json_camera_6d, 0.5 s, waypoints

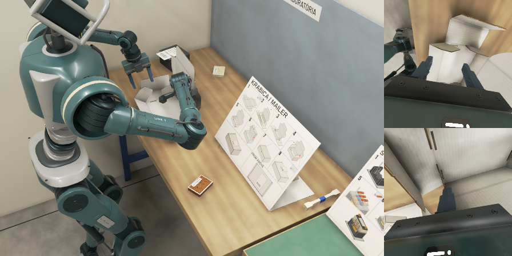R -12 -65 1704, 17 53 83, -43 -72 55, 0. L -216 -200 1789, 21 75 63, 90 -40 16, 72. Base. Camera 1136, 1 -76 -65
{"right": {"position": [-0.012, -0.065, 1.704], "rotation": [-0.886, 0.451, -0.105, -0.430, -0.719, 0.545], "gripper": 0.000}, "left": {"position": [-0.216, -0.200, 1.789], "rotation": [-0.373, -0.534, 0.759, 0.903, -0.398, 0.164], "gripper": 0.072}, "base": [0.000, 0.000, 0.000]}

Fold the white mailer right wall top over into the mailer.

{"right": {"position": [-0.011, -0.061, 1.707], "rotation": [-0.887, 0.449, -0.106, -0.428, -0.717, 0.550], "gripper": 0.000}, "left": {"position": [-0.227, -0.179, 1.824], "rotation": [-0.388, -0.596, 0.703, 0.910, -0.366, 0.192], "gripper": 0.072}, "base": [0.000, 0.000, 0.000]}
